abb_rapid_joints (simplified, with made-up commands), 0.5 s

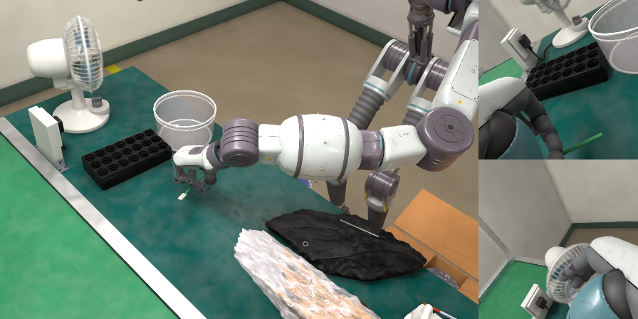R joints 21 112 16 132 -124 66 -19, 683 -407 424, 74 32 -60, 24 -95 -20, 119, tips 21 -14 152, 30 130 154, 6 130 155. L joints 98 17 -74 68 87 -54 -31, 857 -114 58, 2 -7 -100, -30 95 -7, 0, tips 24 -47 132, 28 -65 135, 9 -56 79. Torso joints 397. Camera 1494 544 961, -59 -47 -66, -67 74 6
T_ROB_R: MoveAbsJ [21.1,112.3,15.6,131.8,-124.0,66.3,-18.8], v10, fine, tool0;
T_ROB_R: g_MoveTo 119.0;
T_ROB_R: Set_thumb [21.3,-13.5,151.9];
T_ROB_R: Set_index [30.0,129.5,153.6];
T_ROB_R: Set_middle [5.7,130.2,154.5];
T_ROB_L: MoveAbsJ [98.0,17.4,-73.6,68.3,86.8,-53.9,-31.3], v10, fine, tool0;
T_ROB_L: g_MoveTo 0.0;
T_ROB_L: Set_thumb [24.4,-47.1,132.5];
T_ROB_L: Set_index [28.0,-65.0,135.2];
T_ROB_L: Set_middle [8.7,-55.8,79.0];
Set_torso [397.0];

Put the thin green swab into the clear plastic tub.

T_ROB_R: MoveAbsJ [21.1,112.3,15.6,131.9,-124.0,66.4,-18.8], v10, fine, tool0;
T_ROB_L: MoveAbsJ [99.8,17.4,-73.6,72.9,84.7,-55.3,-25.2], v100, fine, tool0;
T_ROB_L: g_MoveTo 0.3;
T_ROB_L: Set_thumb [25.0,-50.3,130.7];
T_ROB_L: Set_index [28.6,-61.0,132.4];
T_ROB_L: Set_middle [8.7,-55.0,79.6];
